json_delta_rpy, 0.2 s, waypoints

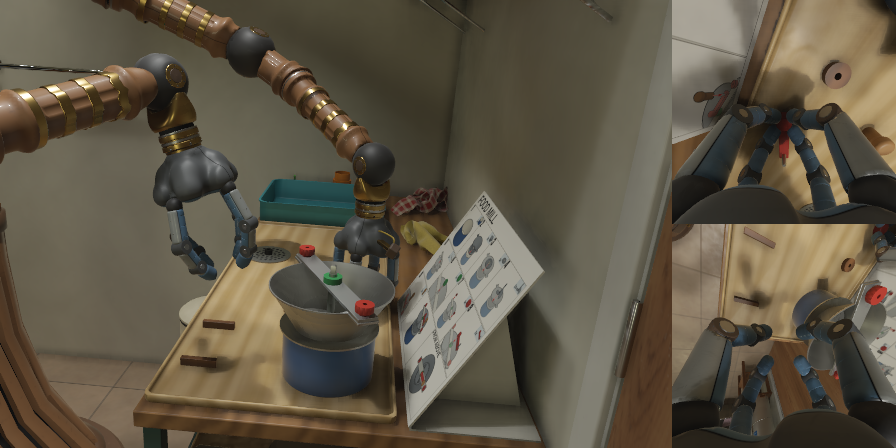R 624 -118 995, 35 1 -94, 90 -26 34, 53, tips 0 -37 179, 37 0 179, 0 36 178, -36 0 179. L 808 167 830, 0 -1 -100, -18 -98 1, 19, tips 0 19 178, 19 0 177, 1 -20 178, -20 1 178. Base. Camera 958 -901 1337, -19 93 -31, 97 22 6

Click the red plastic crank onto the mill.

{"right": {"position": {"x": 23.5, "y": 34.0, "z": 12.6}, "rotation": {"roll": -3.4, "pitch": 5.3, "yaw": 12.4}, "thumb": {"thumb_x": 0.0, "thumb_y": -0.4, "thumb_z": 0.0}, "index": {"index_x": 0.0, "index_y": 0.0, "index_z": -0.5}, "middle": {"middle_x": 0.0, "middle_y": 0.4, "middle_z": 0.1}, "ring": {"ring_x": 0.1, "ring_y": 0.0, "ring_z": -0.4}}, "left": {"position": {"x": 0.1, "y": -0.2, "z": 0.5}, "grip": 0.02, "thumb": {"thumb_x": 0.0, "thumb_y": -8.5, "thumb_z": -4.2}, "index": {"index_x": -12.1, "index_y": 0.1, "index_z": -6.1}, "middle": {"middle_x": -1.6, "middle_y": 15.0, "middle_z": -7.5}, "ring": {"ring_x": 13.4, "ring_y": -1.1, "ring_z": -6.9}}, "base": {"forward": 0.0, "left": 0.4, "turn_left": 0.0}}
